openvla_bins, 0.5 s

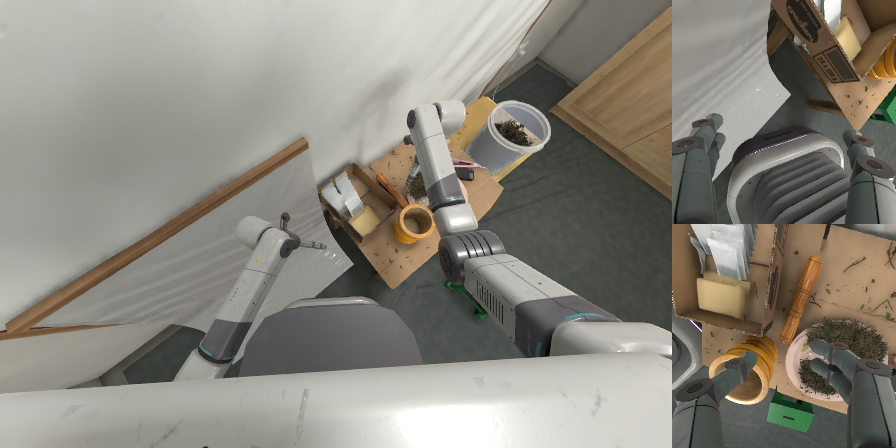R 280 -180 810, -6 45 89, 54 -73 41, 58, tips 0 -38 146, 12 37 147, -12 37 147. L -114 72 762, 34 20 92, 93 4 -36, 126, tips 0 75 145, 12 -74 147, -12 -74 147. Camera 1218, 2 -31 -95

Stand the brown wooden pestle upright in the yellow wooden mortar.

128 139 162 128 128 128 119 128 128 128 128 128 128 128 128 128 128 140 163 128 128 128 255 128 128 128 128 128 128 128 128 128
